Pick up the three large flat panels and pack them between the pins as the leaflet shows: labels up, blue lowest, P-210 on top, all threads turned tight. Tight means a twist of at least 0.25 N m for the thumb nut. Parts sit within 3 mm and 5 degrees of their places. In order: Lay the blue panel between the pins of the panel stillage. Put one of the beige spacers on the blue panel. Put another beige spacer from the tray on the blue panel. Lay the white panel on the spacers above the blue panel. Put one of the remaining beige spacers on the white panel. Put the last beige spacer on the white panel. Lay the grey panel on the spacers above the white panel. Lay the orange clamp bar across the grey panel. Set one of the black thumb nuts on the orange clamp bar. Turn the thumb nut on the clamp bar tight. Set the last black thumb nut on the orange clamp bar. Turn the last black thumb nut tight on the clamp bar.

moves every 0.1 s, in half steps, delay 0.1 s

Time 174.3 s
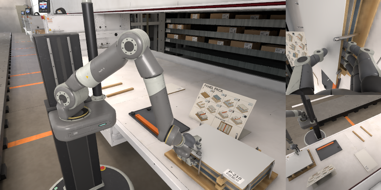C523 R564665446558571541442571459034t500469676i530528678m500527678r470527678e490523427

R480468492m500499500
R489480496m500500499r500501500
Rm500502500
R500502500500500500500
hold
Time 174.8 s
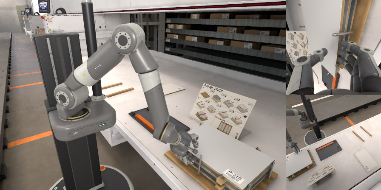C523 R559660444558571541442571459034t500469676i530528678m500527677r470527678e486519427

hold
R507502505
R512504510
R510504510
R508500509
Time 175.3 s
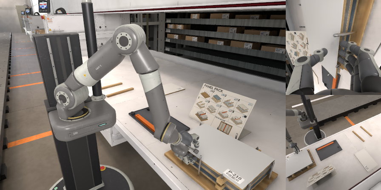C523 R561661445558571541442571459035t500469676i530528678m500528678r470528678e487519427

R506498507500500500500i500501500
hold
R502500502m500500501r500501501
hold
R500494498i500500501
